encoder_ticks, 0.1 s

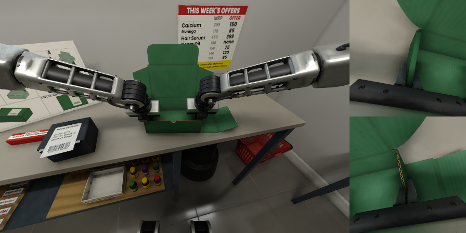R joints 108 27 -120 105 -109 60 -96, 513 -98 18, 47 1 -88, 2 -100 0, 2. L joints 109 30 -120 112 -116 62 -88, 499 111 24, 53 1 -85, 2 -100 0, 10. Torso joints 303. Base. Head 0 42. Camera 121 0 363, 74 0 -67, 0 -100 0
3281,2359,687,3244,803,2730,961,2,3294,2395,679,3321,724,2755,1050,10,303,0,0,2048,2050,2527

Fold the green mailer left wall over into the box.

3282,2359,688,3244,804,2728,956,30,3275,2392,667,3315,692,2743,1066,0,302,0,0,2048,2050,2527
